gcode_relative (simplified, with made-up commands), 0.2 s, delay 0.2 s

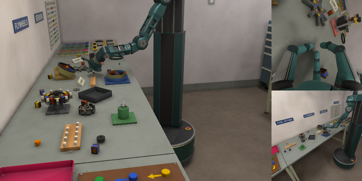R 306 -453 820, -66 -54 -53, -75 51 42, 23, tips 0 -19 152, 17 10 153, -17 10 153. Base. Camera 1907 550 1321, -87 -36 -34, -38 93 -2

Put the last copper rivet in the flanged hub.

G91 G1 X-2.7 Y-1.8 Z-10.7 A0.0 B0.2 C-0.3 S22.5
